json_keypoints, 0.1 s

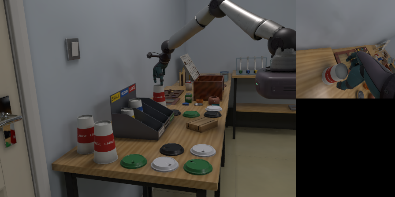R 679 -359 158, 0 0 -100, 65 -76 0, 53, tips 15 0 124, 15 93 125, 6 43 75, -10 40 66, -21 39 60. Base. Camera 229 1168 427, 31 -92 -22, -95 -31 -5
{"arm": {"points": [679.3, -359.0, 278.4, 655.6, -330.8, 158.5, 702.8, -386.4, 158.3], "thumb": [15.1, 0.4, 124.2], "index": [14.8, 93.5, 125.0], "middle": [6.1, 43.3, 74.6], "ring": [-9.7, 40.1, 65.9], "little": [-21.0, 38.8, 59.5]}, "base": [0.0, 0.0, 0.000]}

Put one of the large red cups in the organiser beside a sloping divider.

{"arm": {"points": [679.6, -358.8, 270.4, 657.9, -333.0, 150.5, 701.1, -383.8, 150.3], "thumb": [15.1, 6.4, 124.2], "index": [14.8, 86.5, 125.0], "middle": [6.1, 43.3, 73.8], "ring": [-9.7, 40.0, 65.9], "little": [-20.7, 38.9, 59.5]}, "base": [-0.1, 0.0, 0.000]}
